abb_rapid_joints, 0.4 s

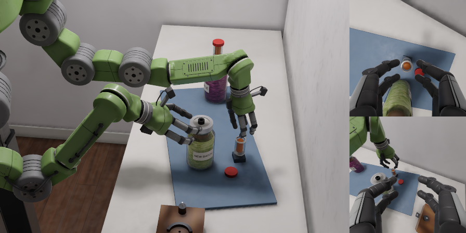R joints -20 -26 64 101 157 101 -128, 531 3 319, 71 41 -57, 50 -87 -1, 44, tips 18 -30 146, 18 30 146, -18 29 147, -18 -30 147. L joints 2 33 44 24 140 113 -104, 692 227 150, 15 5 -99, 42 -91 2, 34, tips 19 25 147, 18 -25 147, -18 -25 147, -18 25 147. Torso joints 791. Base. Camera 615 -1009 1143, -10 78 -61, 99 12 0
T_ROB_R: MoveAbsJ [-19.7,-25.8,63.9,101.2,157.2,101.4,-128.0], vmax, fine, tool0;
T_ROB_R: g_MoveTo 43.7;
T_ROB_R: Set_thumb [18.4,-30.0,146.2];
T_ROB_R: Set_index [18.4,29.6,146.5];
T_ROB_R: Set_middle [-18.4,29.5,146.8];
T_ROB_R: Set_ring [-18.4,-29.8,146.6];
T_ROB_L: MoveAbsJ [1.7,33.4,43.9,24.2,140.2,113.1,-104.4], vmax, fine, tool0;
T_ROB_L: g_MoveTo 33.8;
T_ROB_L: Set_thumb [18.5,25.1,146.6];
T_ROB_L: Set_index [18.4,-24.8,146.6];
T_ROB_L: Set_middle [-18.4,-24.7,146.6];
T_ROB_L: Set_ring [-18.4,24.8,146.5];
Set_torso [790.8];
Set_base [0.0,0.0,0.0];

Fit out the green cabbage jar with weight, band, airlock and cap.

T_ROB_R: MoveAbsJ [-19.7,-26.0,63.9,101.4,157.2,101.5,-128.1], vmax, fine, tool0;
T_ROB_R: g_MoveTo 43.9;
T_ROB_R: Set_index [18.4,30.0,146.5];
T_ROB_R: Set_middle [-18.4,29.9,146.8];
T_ROB_R: Set_ring [-18.4,-30.4,146.7];
T_ROB_L: MoveAbsJ [2.7,48.2,31.7,14.9,141.3,115.8,-104.2], vmax, fine, tool0;
T_ROB_L: g_MoveTo 34.3;
T_ROB_L: Set_thumb [18.5,24.7,146.5];
T_ROB_L: Set_index [18.4,-25.4,146.6];
T_ROB_L: Set_middle [-18.4,-24.8,145.9];
T_ROB_L: Set_ring [-18.4,25.0,145.9];
Set_base [0.1,-0.1,0.0];
